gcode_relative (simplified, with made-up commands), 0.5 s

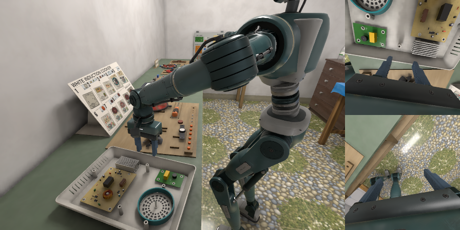R 378 -282 982, 0 0 -100, 0 -100 0, 110. L 276 532 860, 1 0 -100, 95 33 1, 54. Base. Camera -131 849 1275, 58 -66 -47, -75 -66 -1

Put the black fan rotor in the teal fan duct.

T2 G91 G1 X75.5 Y-90.7 Z-1.1 A0.2 B0.2 C-1.1 S54.2
